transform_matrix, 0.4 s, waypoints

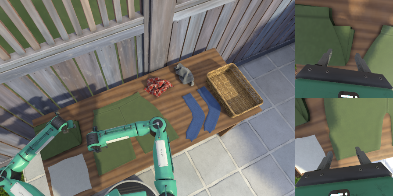R 454 97 966, -1 0 -100, 17 -99 0, 70. L 632 309 941, 18 5 -98, 17 -99 -2, 70. Base. Camera 127 -153 2326, 43 -7 -90, -15 -99 1
right matrix: 0.986 0.166 -0.006 0.454 0.166 -0.986 0.003 0.097 -0.006 -0.004 -1.000 0.966; gripper: 0.070
left matrix: 0.969 0.169 0.178 0.632 0.163 -0.986 0.047 0.309 0.184 -0.017 -0.983 0.941; gripper: 0.070
base: 0.000 0.000 0.000

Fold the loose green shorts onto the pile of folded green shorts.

right matrix: 0.977 0.214 -0.010 0.419 0.214 -0.977 0.007 0.108 -0.008 -0.009 -1.000 0.928; gripper: 0.060
left matrix: 0.968 0.172 0.185 0.679 0.166 -0.985 0.047 0.249 0.190 -0.015 -0.982 0.912; gripper: 0.060
base: 0.000 0.001 0.000
